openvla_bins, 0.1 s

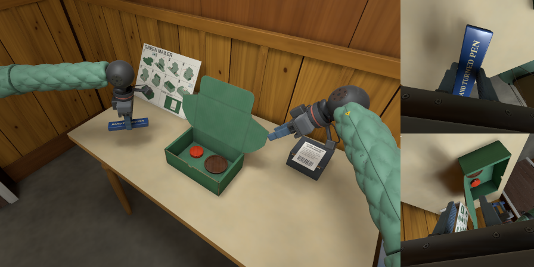R 233 -1 710, -61 34 72, -61 38 -70, 44. L -274 -40 888, -7 73 68, 17 68 -71, 35. Base. Camera 697, -2 -73 -69

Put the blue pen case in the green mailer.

128 128 128 128 128 128 102 147 130 116 128 140 141 69 128 128 128
